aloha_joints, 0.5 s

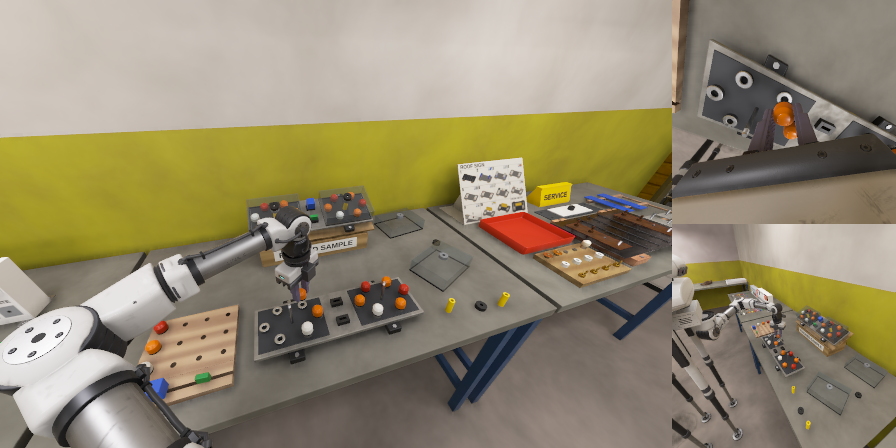R joints -50 97 84 113 -99 -93 -104, 686 -56 95, 0 1 -100, 64 -76 0, 26. Torso joints 618. Base. Camera 256 -26 581, 81 -25 -53, -29 -96 0
[-0.871, 1.697, 1.468, 1.978, -1.721, -1.618, -1.816, 0.24, 0.618, 0.000, 0.000, 0.000]

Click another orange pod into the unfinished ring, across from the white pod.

[-0.871, 1.681, 1.508, 1.978, -1.691, -1.587, -1.812, 0.15, 0.618, 0.000, 0.000, 0.000]
